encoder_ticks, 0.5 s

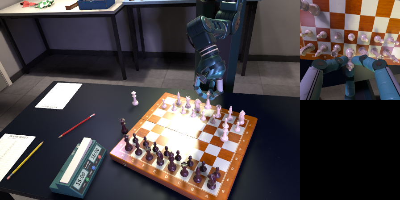R joints 46 18 93 36 -93 119, 423 -261 112, 1 -2 -100, -92 -39 0, 10, tips 0 -14 151, 12 7 151, -10 6 151. Torso joints 708. Camera 1072 -540 631, -79 7 -60, 16 98 -10
2570,2255,3111,2461,990,3403,10,0,-14,151,12,7,151,-10,6,151,708

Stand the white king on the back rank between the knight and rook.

2568,2251,3059,2459,1031,3374,11,0,-15,152,13,7,151,-11,6,151,708
